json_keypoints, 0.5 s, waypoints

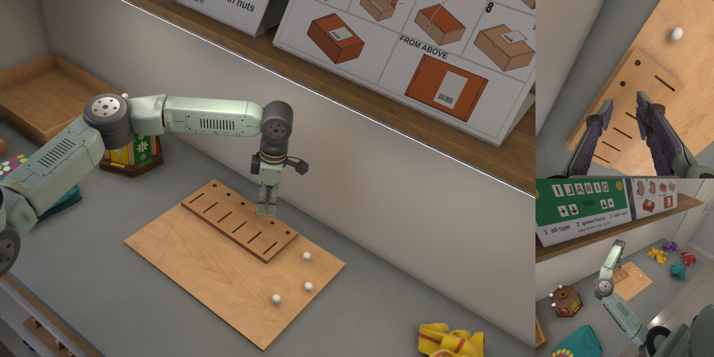R 798 -245 93, 0 0 -100, -83 -55 0, 36. Base. Camera -28 -775 1025, 63 41 -66, 61 -79 9
{"arm": {"points": [798.3, -245.0, 212.5, 821.0, -229.4, 92.4, 774.5, -260.1, 92.6]}, "base": [0.0, 0.0, 0.000]}

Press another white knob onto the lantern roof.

{"arm": {"points": [784.9, -388.9, 175.4, 808.2, -373.7, 55.4, 761.7, -404.5, 55.4]}, "base": [0.1, 0.0, 0.000]}
